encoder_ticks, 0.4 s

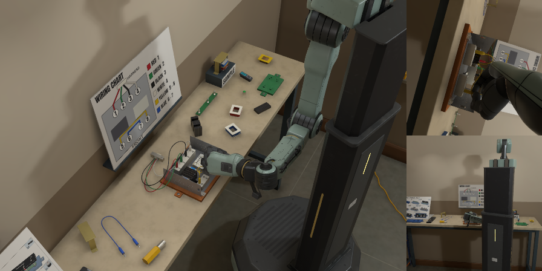R joints -107 -3 108 -77 -104 7, 219 331 64, 77 -49 -40, 56 82 7, 0, tips 18 50 128, 25 64 131, 8 53 82, -13 49 74. Torso joints 660. Base. Camera -658 1197 1472, 50 -47 -73, -68 -74 0
835,2010,3276,1176,866,2125,0,18,50,128,25,64,131,8,53,82,-13,49,74,660,0,0,2048

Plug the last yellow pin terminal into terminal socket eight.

836,2008,3262,1181,869,2135,0,23,55,126,26,56,127,8,53,83,-13,50,74,659,0,0,2048
